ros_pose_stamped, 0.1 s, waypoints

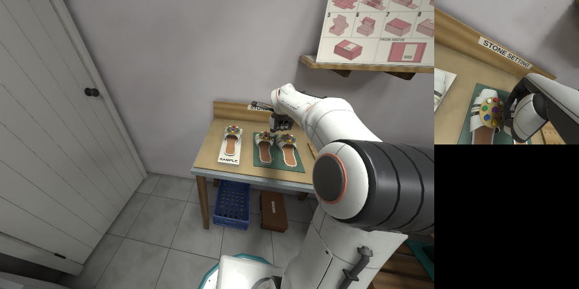R 705 -11 900, 0 0 -100, 92 -39 0, 0, tips 24 57 154, 27 74 156, 10 62 97, -14 59 86, -31 57 77. Base. Camera 25 172 1364, 76 14 -64, 18 -98 0
pose: {position: {x: 0.7054, y: -0.0110, z: 0.9000}, orientation: {x: 0.833, y: 0.554, z: 0.001, w: 0.001}}
gripper: {position: 0.0000}
thumb: {thumb_x: 0.0238, thumb_y: 0.0569, thumb_z: 0.1540}
index: {index_x: 0.0267, index_y: 0.0744, index_z: 0.1556}
middle: {middle_x: 0.0095, middle_y: 0.0623, middle_z: 0.0966}
ring: {ring_x: -0.0139, ring_y: 0.0589, ring_z: 0.0855}
little: {little_x: -0.0308, little_y: 0.0569, little_z: 0.0774}
base: {forward: 0.0000, left: 0.0000, turn_left: 0.000}

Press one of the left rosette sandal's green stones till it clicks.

pose: {position: {x: 0.7004, y: -0.0127, z: 0.8787}, orientation: {x: 0.833, y: 0.553, z: 0.001, w: 0.000}}
thumb: {thumb_x: 0.0249, thumb_y: 0.0651, thumb_z: 0.1504}
index: {index_x: 0.0278, index_y: 0.0674, index_z: 0.1529}
middle: {middle_x: 0.0095, middle_y: 0.0623, middle_z: 0.0956}
ring: {ring_x: -0.0149, ring_y: 0.0589, ring_z: 0.0855}
little: {little_x: -0.0298, little_y: 0.0569, little_z: 0.0784}
base: {forward: 0.0002, left: 0.0001, turn_left: 0.000}
